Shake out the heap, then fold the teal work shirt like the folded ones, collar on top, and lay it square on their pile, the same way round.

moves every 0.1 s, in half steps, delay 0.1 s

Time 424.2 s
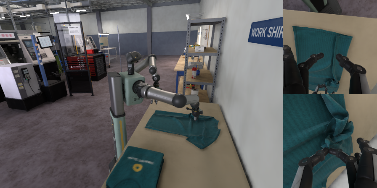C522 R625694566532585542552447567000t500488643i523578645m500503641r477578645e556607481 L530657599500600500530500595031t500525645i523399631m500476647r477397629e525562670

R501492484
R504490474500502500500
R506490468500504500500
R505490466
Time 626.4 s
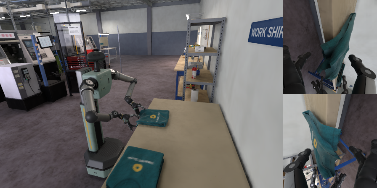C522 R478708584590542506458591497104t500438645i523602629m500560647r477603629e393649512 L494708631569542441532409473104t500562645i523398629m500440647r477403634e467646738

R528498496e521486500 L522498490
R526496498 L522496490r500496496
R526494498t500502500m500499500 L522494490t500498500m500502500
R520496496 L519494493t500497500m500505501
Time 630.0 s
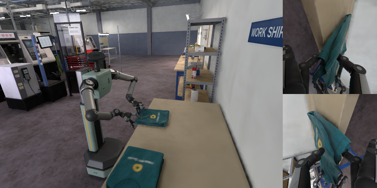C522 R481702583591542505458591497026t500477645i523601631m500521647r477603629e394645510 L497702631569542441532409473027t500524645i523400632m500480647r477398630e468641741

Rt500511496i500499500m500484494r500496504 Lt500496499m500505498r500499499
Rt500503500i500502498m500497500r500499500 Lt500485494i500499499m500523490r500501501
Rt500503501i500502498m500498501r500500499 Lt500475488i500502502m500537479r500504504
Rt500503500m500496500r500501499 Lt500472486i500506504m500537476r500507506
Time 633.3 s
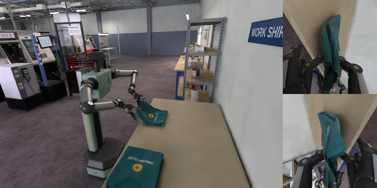C522 R485679582585552508447585502003t500487643i523578645m500507644r477578645e393622502 L501679629563553443543415469002t500514643i523422645m500494642r477423645e471618747

R516458490503500511500 L518456495505500510500
R518456489503500511500 L521456494505500510500
R522458490503500509500 L523458493504500508500
R524460491503502509500m500463473e530454510 L525458493504500508500
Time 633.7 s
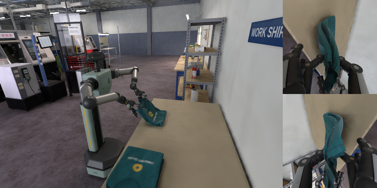C522 R489671580581557510442582503003t500487643i523578645m500508644r477578645e397614503 L505671628560557444548418467002t500514643i523422645m500494642r477423645e473610744

R526460491501502509500 L526460491504498508500
R528460490502500507500 L530462491504498508500
R528466490502500507500 L528466490502500507500
R524472491502500507500 L521472492502500507500t500474486
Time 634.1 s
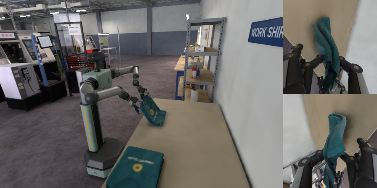C522 R496663577578562510438578505003t500487643i523578645m500508644r477578645e401606504 L512663626557562445552422466002t500514643i523422645m500494642r477423645e475602740

R516480497 L516480495
R504492499 L507490498
R500496500500502500500
hold
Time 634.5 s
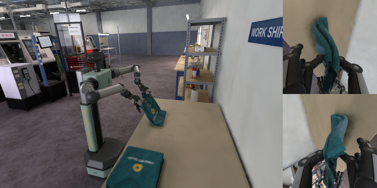C522 R499660576576564511436576505003t500487643i523578645m500508644r477578645e403603505 L515660625555564446554424465002t500514643i523422645m500494642r477423645e476600739

hold
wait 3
R497496501 L497496501
R497488501e500490500 L497488501e501486498
R497476501e500478500 L497476501e501474498
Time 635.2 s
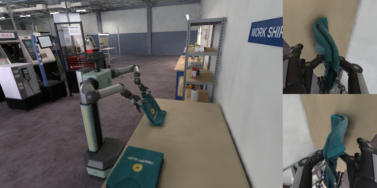C522 R499659576576564510436576505003t500487643i523578645m500508644r477578645e403603506 L515659625555564446554424465002t500514643i523422645m500494642r477423645e476599739

R496466501e500468500 L497468501e501468498
R496460501e500462500 L496460501e501462498
R498450499e502456501 L498450499e501454498
R498442499e502450501 L498442499e501450498
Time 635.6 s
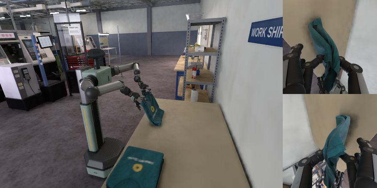C522 R499650576577564510436576505003t500487643i523578645m500508644r477578645e403593506 L515650625555564446554423465002t500514643i523422645m500494642r477423645e476589739

R497442501e502450501 L497442501e501452498
R497452501e502456501 L497452501e501456498
R499454502e502456501 L497454501e501456498
R499454502e502456501 L497454501e501456498
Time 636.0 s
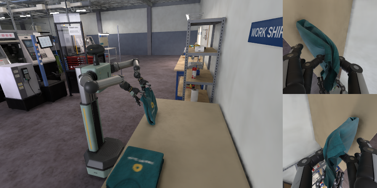C522 R499640576576564510436576505003t500487643i523578645m500508644r477578645e403585506 L515640625555564446554424465002t500514643i523422645m500494642r477423645e476581738

R497454501e502458501 L497454501e501458498
R497456501e500460500 L497456501e501460498
R497456501e500458500 L497456501e501460498
R497454501e502458501 L498454499e501458498
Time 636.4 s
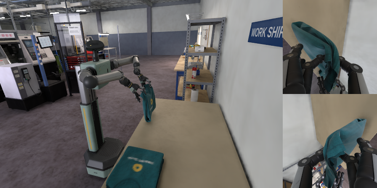C522 R499630576576564510436576505003t500487643i523578645m500508644r477578645e403576506 L515630625555564446554424465002t500514643i523422645m500494642r477423645e476571738

R497456501e502460501 L497456501e501458498
R497458501e500460500 L497458501e501460498
R497458501e500458500 L497458501e501460498
R497454501e500458500 L497454501e501458498
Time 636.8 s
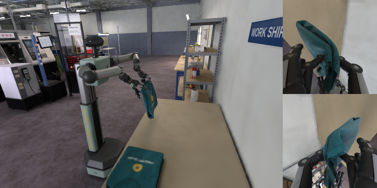C522 R499620576576564510436576505003t500487643i523578645m500508644r477578645e403564506 L515620625555564446554424465002t500514643i523422645m500494642r477423645e476560738

R497452501e502456501 L497452501e501456498
R496456501e502458501 L497454501e501458498
R497458501e500460500 L497458501e501462498
R497464501e500464500 L497466501e503464499
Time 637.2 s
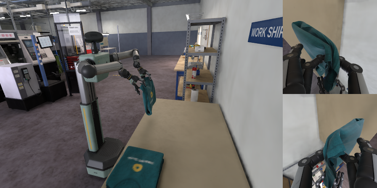C522 R499611576577564510436576505003t500487643i523578645m500508644r477578645e403556506 L515611625555564446554424465002t500514643i523422645m500494642r477423645e476552739

R497476501e500474500 L498476499e501472498
R497488501e499486502 L497488501
hold
hold
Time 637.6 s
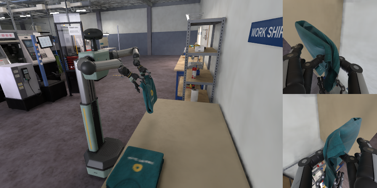C522 R499607576576564510436576505003t500487643i523578645m500508644r477578645e403550506 L515608625555564446554424465002t500514643i523422645m500494642r477423645e476546738

R497496501
hold
hold
hold
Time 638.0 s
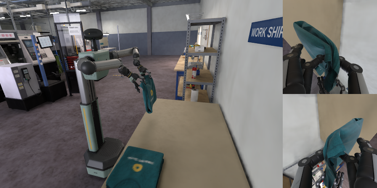C522 R499607576576564510436576505003t500487643i523578645m500508644r477578645e403550506 L515607625555564446554424465002t500514643i523422645m500494642r477423645e476546739

R507498498500496500500 L501498498500498500500
R518496495500494500500 L504498495500494500500
R530496493500492500500 L507498492500492500500
R537498491500490500500 L510496488500490500500
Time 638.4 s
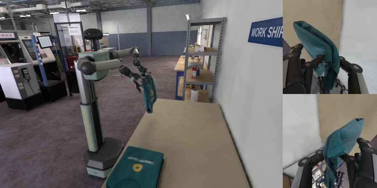C522 R502607576576564512436576503003t500487643i523578645m500508644r477578645e403551506 L516607624556564447555424467002t500514643i523422645m500494642r477423645e477546737

R541498490501488498500 L510496488500488500500
R540496492501488498500 L509498490501488498500
R538496491500488500500 L509498490501488498500
R540494492500488500500 L509496490500488500500
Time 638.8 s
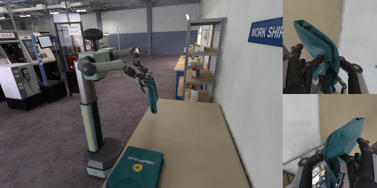C522 R511607574575564519436576498003t500487643i523578645m500508644r477578645e404552506 L519607622561563453557423471002t500514643i523422645m500494642r477423645e480545731

R540496492501488498500 L509496490500488500500
R540496492501490498500 L509498490500488500500
R538498491498490499500 L509498490500488500500
R540496492498488499500 L509496490499488497500
